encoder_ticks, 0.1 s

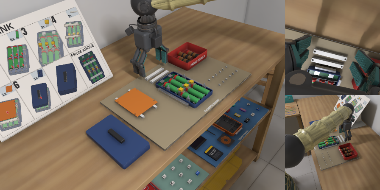R joints 108 -4 71 63 -65 -81 41, 824 247 40, 0 -1 -100, 34 -94 1, 98. Torso joints 439. Camera 103 533 556, 73 -24 -64, -39 -92 -9
3273,2007,2852,2764,1307,1125,2520,98,439

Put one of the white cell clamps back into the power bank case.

3267,2006,2844,2768,1306,1137,2522,98,439
